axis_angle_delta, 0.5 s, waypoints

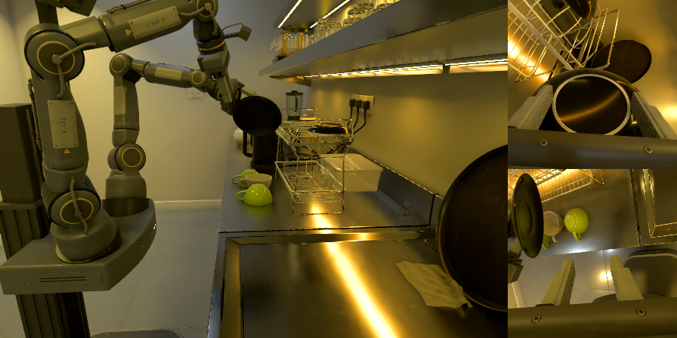R 443 -72 419, 25 41 -88, -9 -89 -44, 40. L 529 121 356, 81 -39 -43, 16 -55 82, 90. Camera 463 -937 446, 5 96 -27, 100 -6 -1

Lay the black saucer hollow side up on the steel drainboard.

right position: 3.3 1.1 0.7; rotation: 0.87 -0.42 -0.27 11.2
left position: -1.0 -9.8 -2.1; rotation: -0.98 0.15 -0.12 20.5; gripper: 8.0
